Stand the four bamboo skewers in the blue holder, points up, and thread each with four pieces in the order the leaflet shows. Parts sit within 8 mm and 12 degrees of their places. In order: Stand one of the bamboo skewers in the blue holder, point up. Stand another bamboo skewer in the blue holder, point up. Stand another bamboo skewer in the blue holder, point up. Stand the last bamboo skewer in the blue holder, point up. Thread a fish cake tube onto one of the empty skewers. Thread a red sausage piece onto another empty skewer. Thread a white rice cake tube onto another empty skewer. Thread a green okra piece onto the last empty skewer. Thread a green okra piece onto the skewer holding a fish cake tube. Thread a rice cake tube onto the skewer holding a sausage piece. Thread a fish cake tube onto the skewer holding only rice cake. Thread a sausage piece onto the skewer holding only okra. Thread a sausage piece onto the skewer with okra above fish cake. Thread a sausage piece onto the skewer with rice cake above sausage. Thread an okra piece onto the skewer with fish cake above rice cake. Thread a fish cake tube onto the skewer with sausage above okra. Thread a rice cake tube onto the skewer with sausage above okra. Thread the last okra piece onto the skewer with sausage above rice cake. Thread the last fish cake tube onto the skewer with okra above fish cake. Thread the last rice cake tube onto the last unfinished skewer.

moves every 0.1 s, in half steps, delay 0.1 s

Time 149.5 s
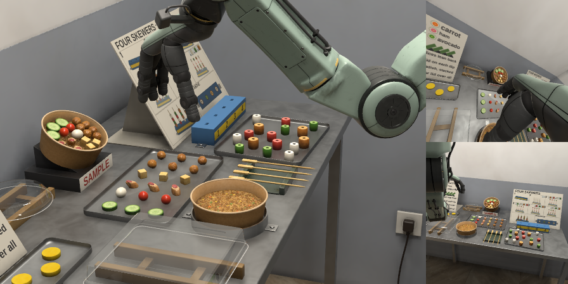C523 R480601531500600500438500579115t519487648i527625649m505626650r484626645e568598520

hold
B505500500
B516500500
B530500500
B539500500
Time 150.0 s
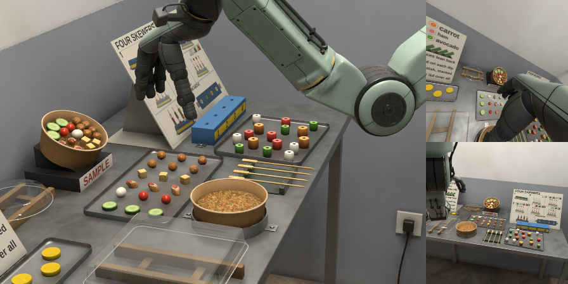C523 R477600536500600501438499579115t519487648i527625649m505626650r484626645e563599525

B540500500
B534500500
B522500500
hold
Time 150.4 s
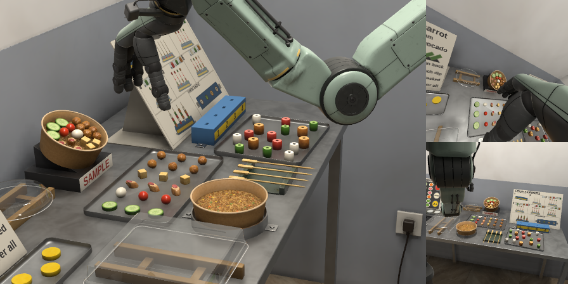C523 R466601549500600500438501579115t519487648i527625649m505626650r484626645e554598537

hold
hold
hold
hold
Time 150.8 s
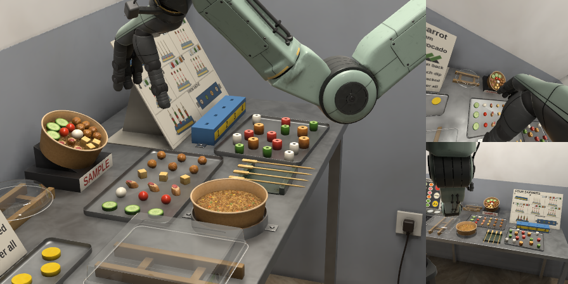C523 R467600548500600500438500579115t519487648i527625649m505626650r484626645e554598537

hold
Ri498500500m500489500r500496501
Ri496500500m500459491r500473498
Ri494500499m501435465r501433476
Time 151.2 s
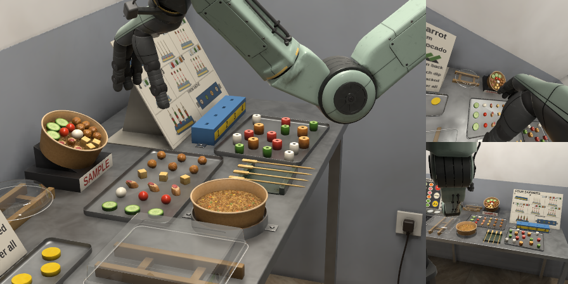C523 R467601548500600500438500579104t519487648i524625649m505595645r484606645e554598537

Ri494500499m503444447r502431446
R500500500m501472457r503458440
Rm501495478r502489461
Rm501499490r501501487
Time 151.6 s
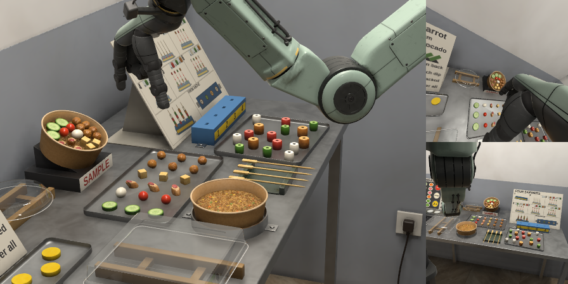C523 R467601548500600500438500579083t519487648i519625648m507554594r487548582e554598537

Rr500500496
hold
R503502503500498500500t500502501i500491502
R511508506504490501500t500506501i500487502
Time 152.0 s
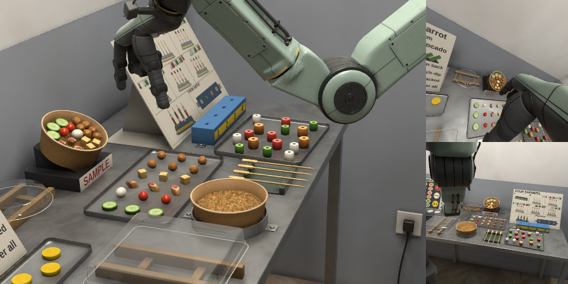C523 R467601548500600501437500578079t520488648i519620649m508553590r486548580e554599537

R519516511509482502500t500509501i500486501
R528524516512476502500t500511501i500489500
R533528520512470502500t500509500i500490500
R535530521514468502500t500506499i500490500
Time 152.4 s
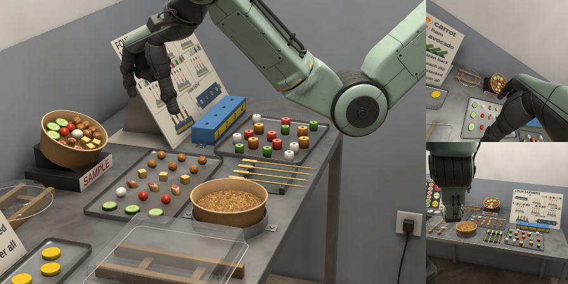C523 R473606552498600508424493565060t520500650i519605650m508553590r486548580e563608539

R535530521514468502500t500504498i500489500
R536532519513468503500t500507500i500489500
R536532519513468503500t500509500i500489500
R536532522514468502500t499511500i500489500
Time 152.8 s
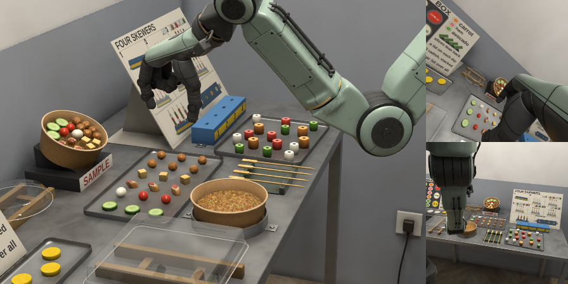C523 R480612557492598518411485543045t520508649i519591650m508553590r486548580e576619543

R536530522514468502500t500511500i501489500
R536532522514468502500t500511500i501489500
R536532519514468502500t500511500i501489500
R535530521512468502500t500511500i500495500
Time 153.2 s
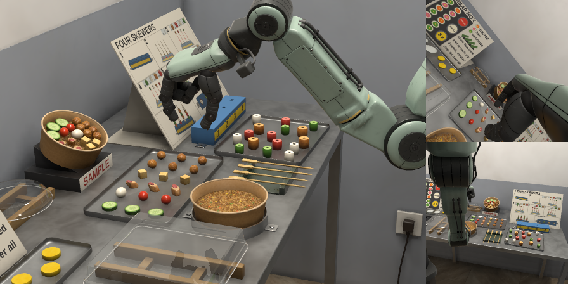C523 R488619562485595527403481517025t519521649i521578650m508553590r486548580e590627548

R536530522512468502500t500511500i500495500
R536532522514468502500t500511500i500497500
R537532521514468502500t500511500
R537532521513468503500t501505498i501493498m500500499r500500499
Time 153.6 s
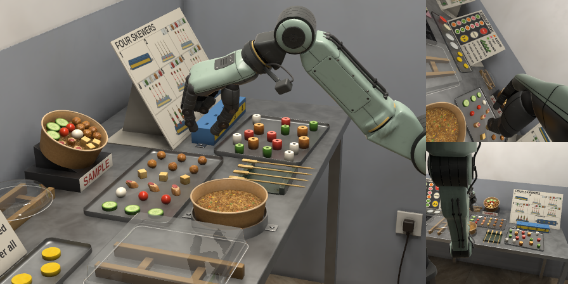C523 R496626567477592532403479490009t519535649i521573650m508553590r486548580e605632551

R536532522513468503500t500500499i500499500m499500500
R536532522514468502500t500501500i500501500
R536532522514468502500
R538532523514468502500t500503501
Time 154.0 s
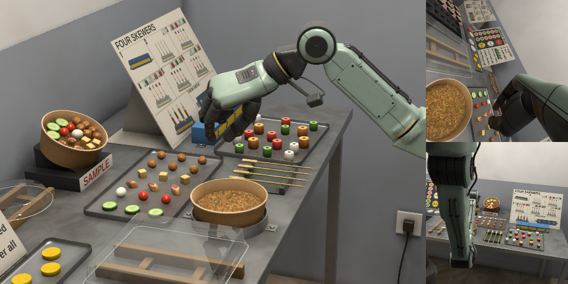C523 R503633572466588534409480463006t520537648i521571650m507553590r486548579e618635552

R538532523513468500500t500505499i500495499m501500499
R535532524512468502500t501514496i502486496m501500496r500501497
R535532524514468502500t500501500i500502501m500499500r500500501
R535532524514468502500m500500501r500500501
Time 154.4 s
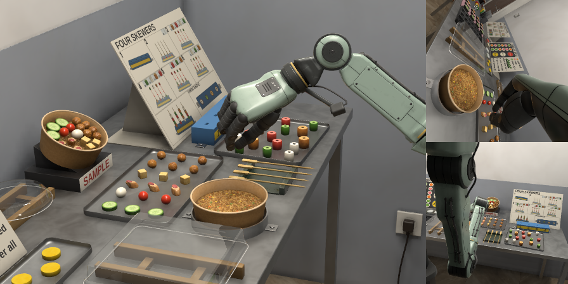C523 R512641577455583534424484437000t520544647i522567649m508552588r486548579e627636551

R536532522514468502500t499494502m500500502
R536532525514468502500
R536532525514468502500
R535532524514468502500
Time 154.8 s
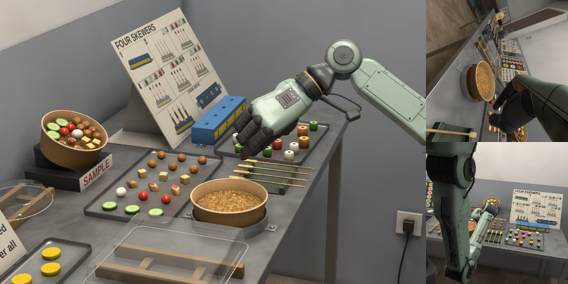C523 R519647582446578530440489421003t519540649i521572650m508553589r486548579e632636549

R533530522514468499500
R533528522513470500500
R527526520512474502500
R520518514508482499500
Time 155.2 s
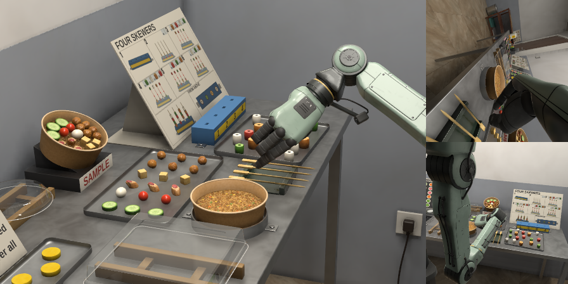C523 R526653587437574524462498408003t519540649i521572650m508553589r486548579e632636549

R511510509505490497500
R506506505503496497500
R503504503501498498500
R502502501
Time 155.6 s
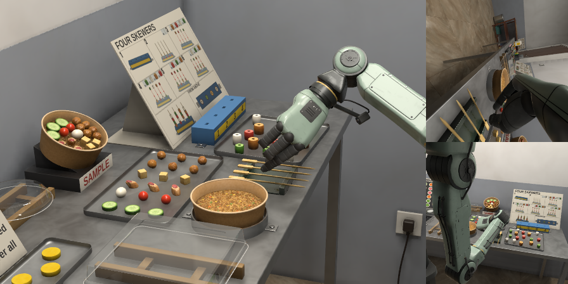C523 R528654588437574523465500406003t519540649i521572650m508553589r486548579e631636550

hold
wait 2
R500500500502498501500
hold
R500500500500500500500
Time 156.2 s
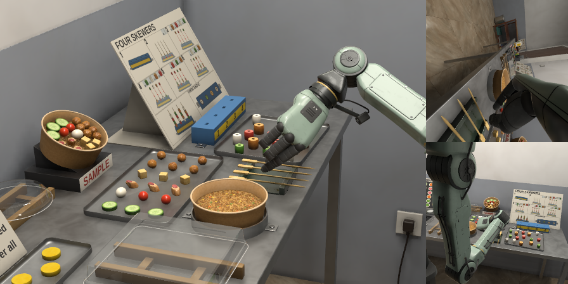C523 R528654588437574523466500406003t519540649i521572650m508553589r486548579e631636550

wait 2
R499514502
R497530503
R496536505
R499536504
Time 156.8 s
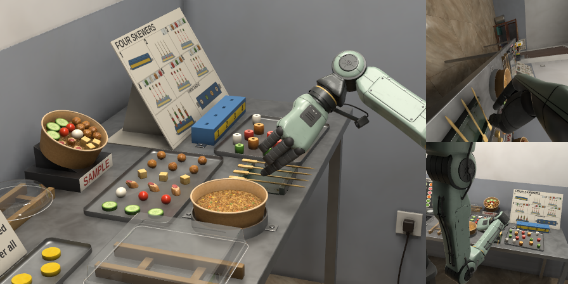C523 R527659588437574523466500406003t519540649i521572650m508553589r486548579e631636550

R500528503
R500520500
R500512500
R500506500
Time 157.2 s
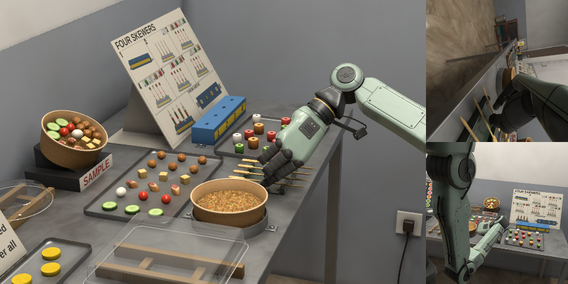C523 R527665589437574523466500406003t519540649i521572650m508553589r486548579e632636549

hold
hold
hold
Rt500504500i500496500
Rt500505500i500494500
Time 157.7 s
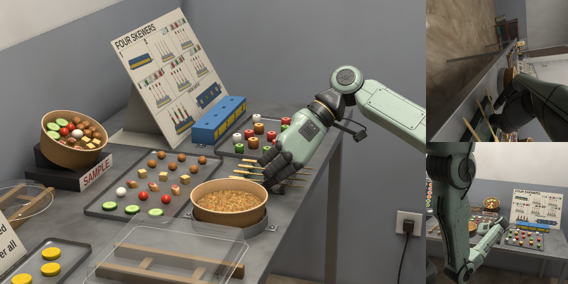C523 R527665589437574523466500406000t519542649i521570651m508553589r486548579e632636549

Rt500505500i500494500
Rt500505500i501494500
Rt500504500i501495500
Rt500501500i500497499
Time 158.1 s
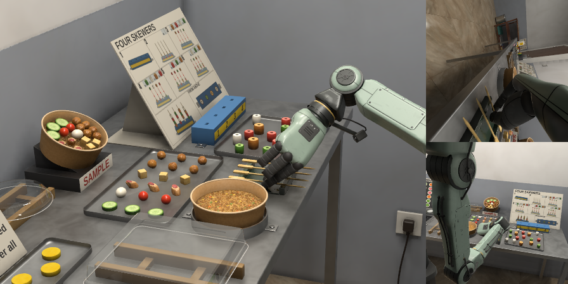C523 R527665589437574523466500406000t519546649i522566651m508553589r486548579e632636549

Rt501503499i501495498m500500498r500500499
Rm500500497r500500497
Rt501505498i501495499m500500496r500500496
Rm500500497
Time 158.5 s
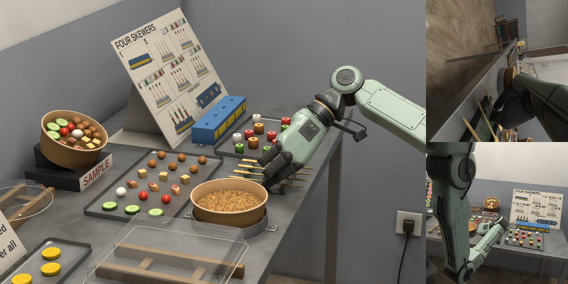C523 R527665589437574523466500406000t520546649i522565651m508553586r486549577e632636549

hold
hold
R499474502497502500500
R497450503494506501500t500504499m500500499r500501499
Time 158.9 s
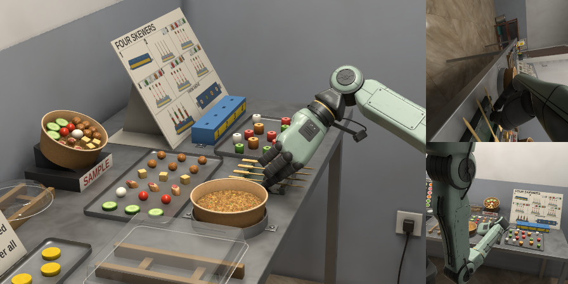C523 R527661589437574523465499406000t520546649i522564651m508553585r486549575e632636549

R495440509486514504500
R493438515478520505500
R490444518475524505500
R489454519474526507500
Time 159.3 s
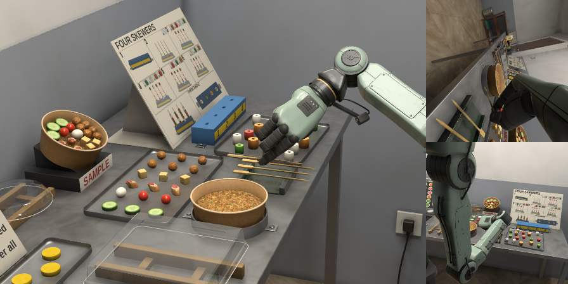C523 R526650592438576521453485413000t519545649i522564651m508553584r486549575e630636552

R491466521475526508500
R491474524476526506500
R490478525475526508500
R488482527475526508500
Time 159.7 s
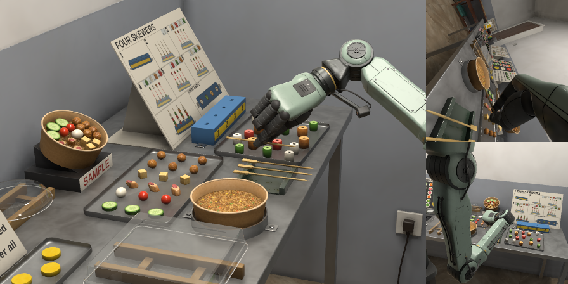C523 R523643597438576518438466429000t519545649i522564651m508553584r486549575e630636552

R488486527476526506500
R488486527476526506500
R488486527475526508500
R490488528475526508500
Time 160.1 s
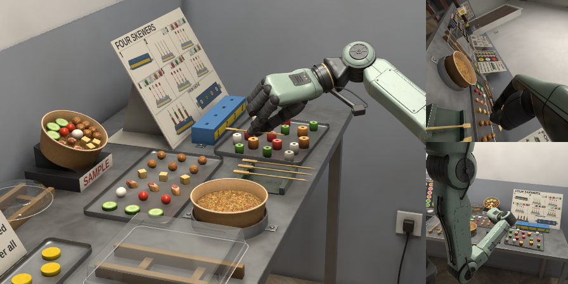C523 R520639603438577515427449454000t519545649i522564651m508553584r486549575e630636552

R490490528476526506500
R487492528476526506500
R487492528476526506500
R490492528476526506500
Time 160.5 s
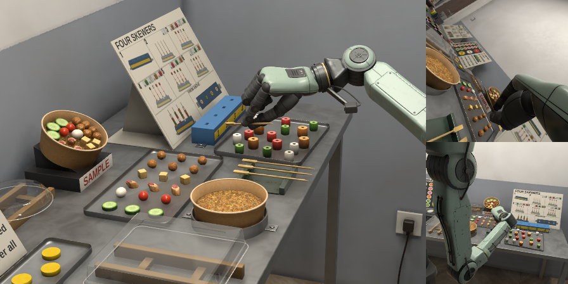C523 R517637610437577512423440480000t519545649i522564651m508553584r486549575e630636551

R490492528476526506500t501505499
R487492528476526506500
R487494528476526506500
R490494528476526506500
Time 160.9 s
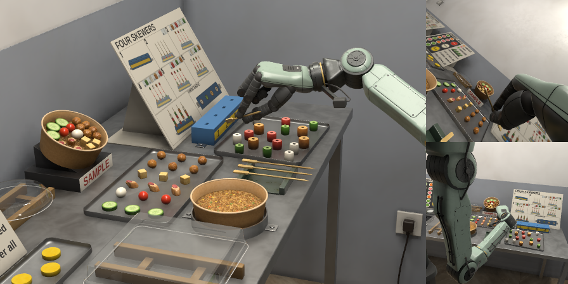C523 R515636615436576510424435504000t519546649i522564651m508553584r486549575e630636551

R489494529476526506500
R489494529476526506500
R487494531476526506500
R487496531476526506500
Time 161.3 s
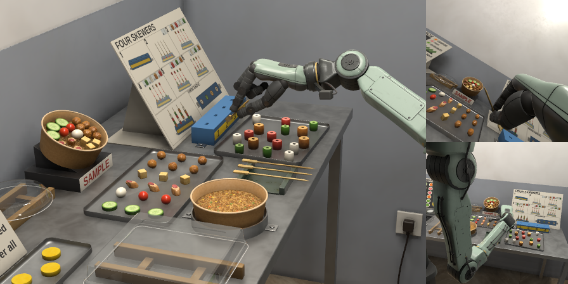C523 R512635622434575508431435532000t519546649i522564651m508553584r486549575e629636552

R487496531476526506500
R486496533475528505500
R486496533475528505500
R486498533476526506500
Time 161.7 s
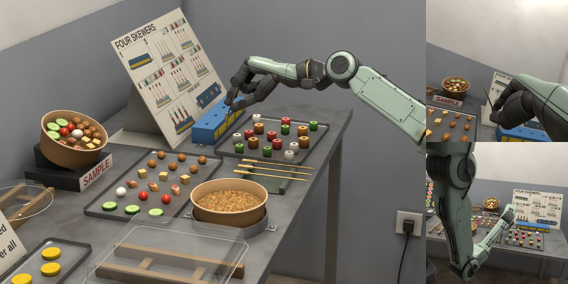C523 R509634629432573507443441557000t519546649i522564651m508553584r486549575e627636554

R486498533476526506500
R488498534476526506500
R486498535475526505500
R485498537475528505500
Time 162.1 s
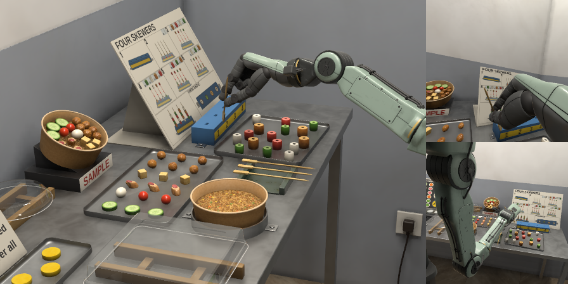C523 R506633637430571507459452577000t519546649i522564651m508553584r486549575e622635558

R485500537476528504500
R483500536478526505500
R485500537476526506500
R485502537475526505500
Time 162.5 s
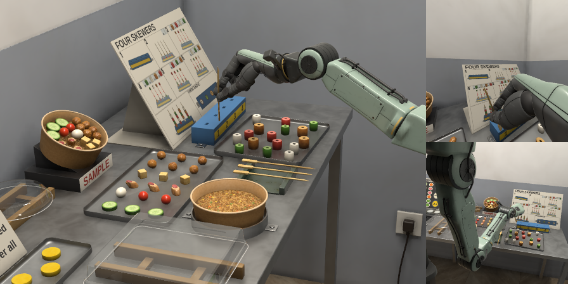C523 R502633647428569508481469593000t519546649i522564651m508553584r486549575e616634563

R484500538475526505500
R484502538475526505500
R484504538476526504500
R484502538476526504500
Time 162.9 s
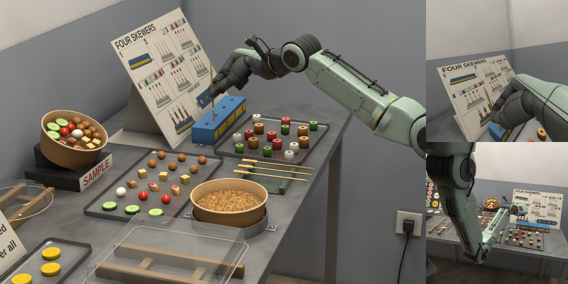C523 R499634654427568508498486599000t519546649i522564651m508553584r486549575e607631569

R485502537478524505500
R488502534482522503500
R490502525486518501500
R493500518490512502500
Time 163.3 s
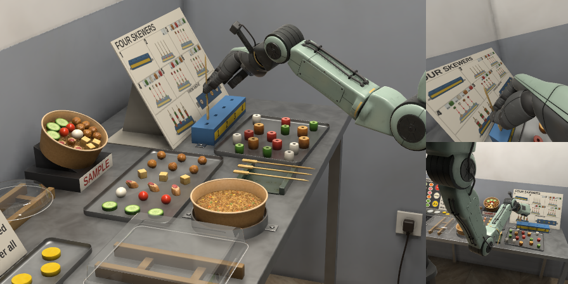C523 R495635662427567510515501599000t519546649i522564651m508553584r486549575e600627575

R497500510494506501500
R498500506497504500500
hold
R499500502
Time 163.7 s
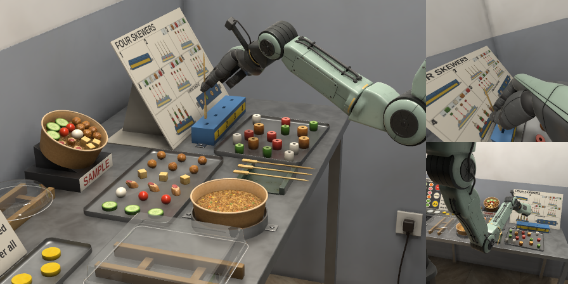C523 R495635663426567511518504598000t519546649i522564651m508553584r486549575e598626576

R500500500498500499500
hold
hold
R503508500502504501500
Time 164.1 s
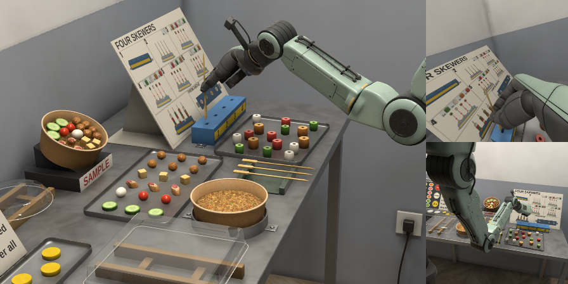C523 R495635663427567511518505598000t519546649i522564651m508553584r486549575e598626576

R507516498503506503500
R505518497
R503516500
R499516502
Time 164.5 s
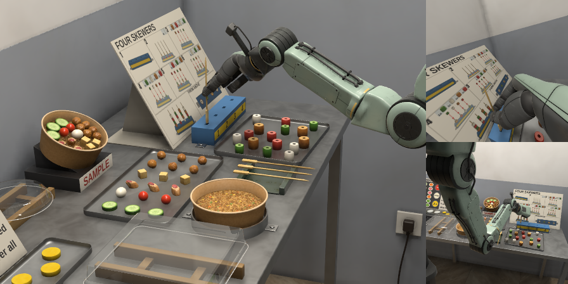C523 R496639663426566513521503598000t519546649i522564651m508553584r486549575e600627574

R500520500500502500500
R500526500
R500530500
R500530500
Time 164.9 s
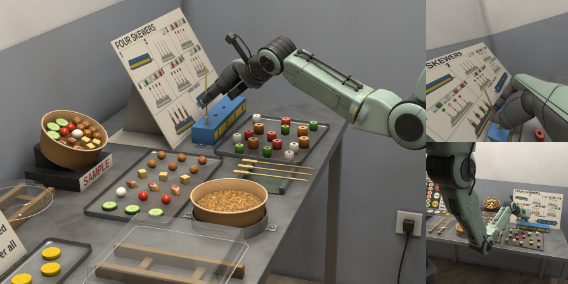C523 R496644663426566514522503598000t519546649i522564651m508553584r486549575e600628574

R500528500
R501516498
R501504498
hold
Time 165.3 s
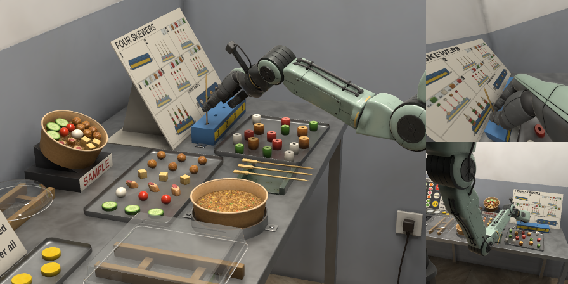C523 R496648663426566514522503598000t519546649i522564651m508553584r486549575e601628573

hold
R500502500t501504499i500497499
Rt500501500i500499500
Rt500499500i500501500
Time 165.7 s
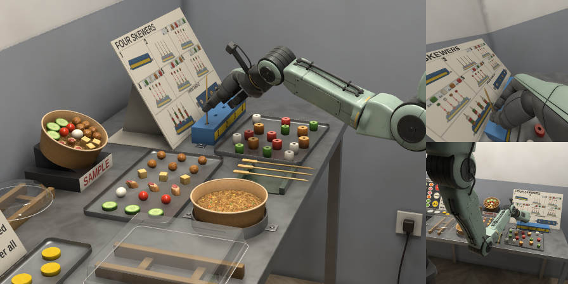C523 R496648663426566514522503598000t519545649i522565651m508553584r486549575e601628573

hold
Rt500499500i500501500
Rt500499500i500501500
Rt500497500i500503500
Rt500494500i499507500m500500502r500500502
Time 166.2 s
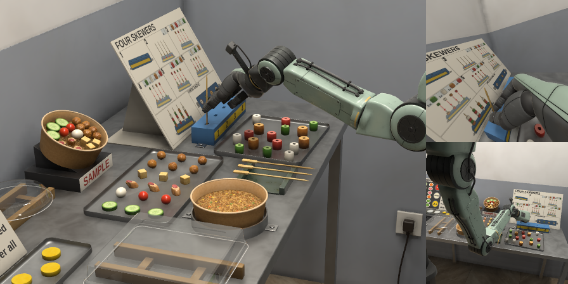C523 R496648663426566514522503598000t519544649i522566651m508553584r486549575e601628573

R515490494503496500500t500495500m500500504r500499503
R531480487507492498500t500498499i499504499m500500504r500499504
R532482480514486496500
R523492475522478495500t500501500m500500502r500500502
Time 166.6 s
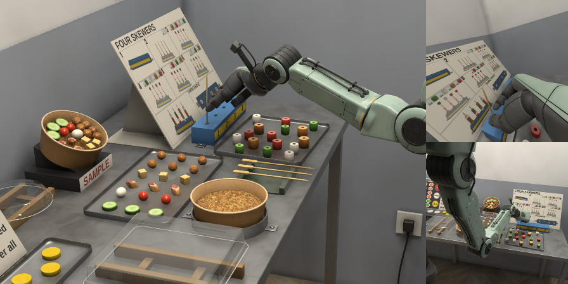C523 R501645661427567513516497599004t519539648i521572650m508553588r486548578e606630570

R516502474525474495500
R513506475524474494500
R512506473524476494500
R512506473525476495500
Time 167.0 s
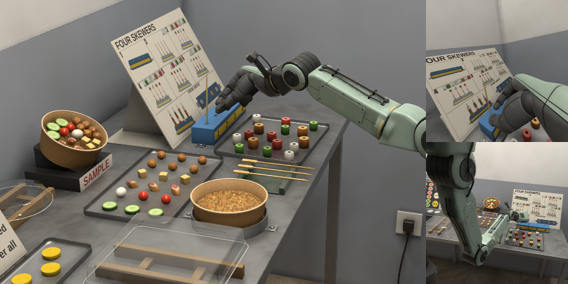C523 R504646655428568512498480598004t519540649i521572650m508553589r486549579e614633564

R512504473525474495500
R512504473525474495500
R512506473525474495500
R512506473524474494500
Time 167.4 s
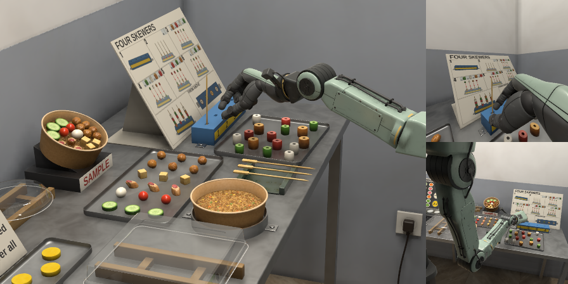C523 R507647648429570511475460588004t519540649i521572650m508553589r486549579e621635560

R512504473524474494500
R512506473524474494500
R510506475524476494500
R510506475524476494500
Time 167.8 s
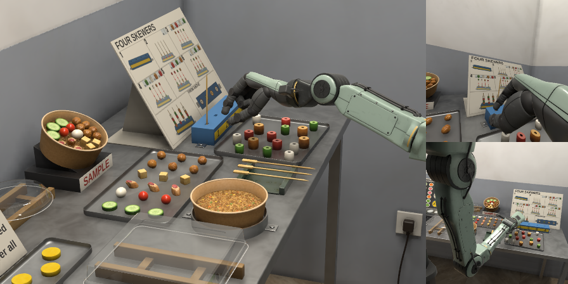C523 R509648642431571511457447573004t519540649i521572650m508553589r486549579e625636556

R510506475524474494500
R512506473524474494500
R511506471524474494500
R512506473525474492500
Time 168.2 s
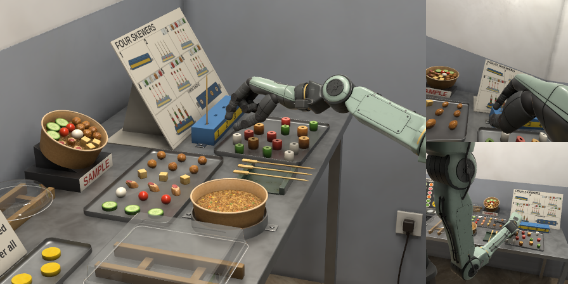C523 R512650636432573511442438552004t519540649i521572650m508553589r486549579e628636554

R512504473526472493500
R510504472524472494500
R512506473524474494500
R512506473525474492500
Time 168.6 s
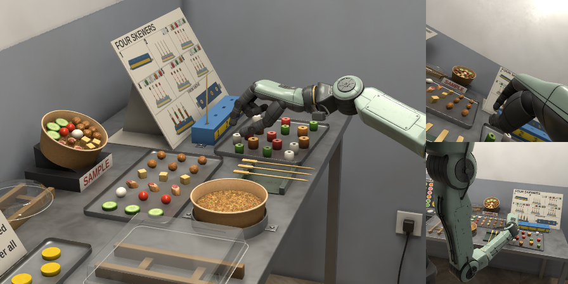C523 R515651630434574512430433526004t519540649i521572650m508553589r486549579e629636553

R512506473525474492500
R510506472524474494500
R510508472524474494500
R512506473525474492500
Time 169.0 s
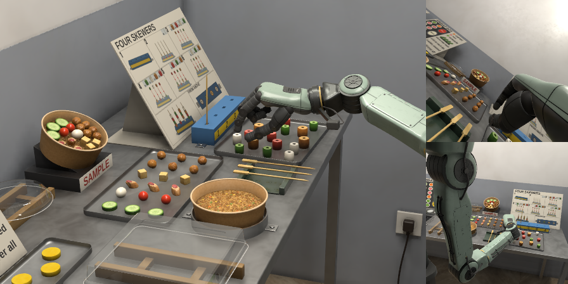C523 R517652625435575514425434502004t519540649i521572650m508553589r486549579e629636553

R512506473523474491500
R512506473522474492500
R512506473524474494500
R510506475525474492500
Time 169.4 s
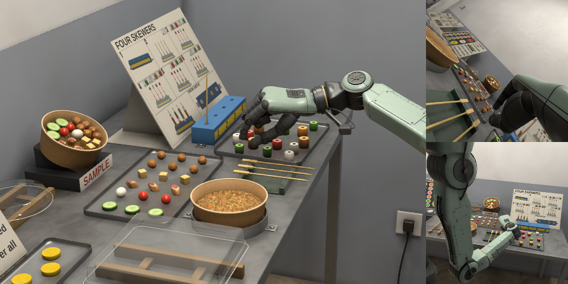C523 R520653619436575516424441475004t519540649i521572650m508553589r486549579e629636553

R512506473525474492500
R510506472522474492500
R510506472522474492500
R512504473525472492500
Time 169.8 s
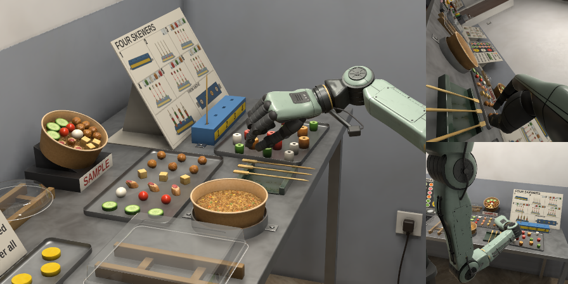C523 R523655612437576518429454447004t519540649i521572650m508553589r486549579e629636554

R512506473525474492500
R510506472522474492500
R513506472523474491500
R512504473525474492500
